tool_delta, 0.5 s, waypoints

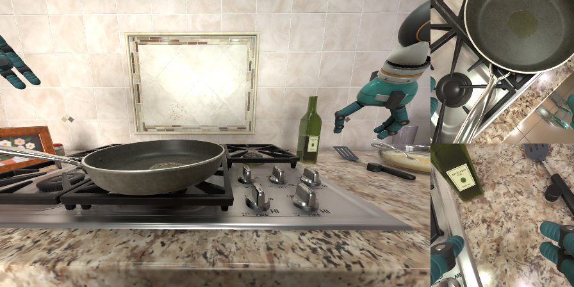R 401 35 400, 20 79 58, 93 3 -37, 75, tips 0 -47 145, 12 46 147, -12 46 147. L -325 -74 248, 34 88 34, 71 0 -71, 126, tips 0 76 145, 12 -74 147, -12 -74 147. Base. Head 0 10. Camera 185, 0 18 98, 100 0 0

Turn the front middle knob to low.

R417486435476445551501t500500500i500500500m500500500 L500500499500500500500t500501500i500500500 B500500500
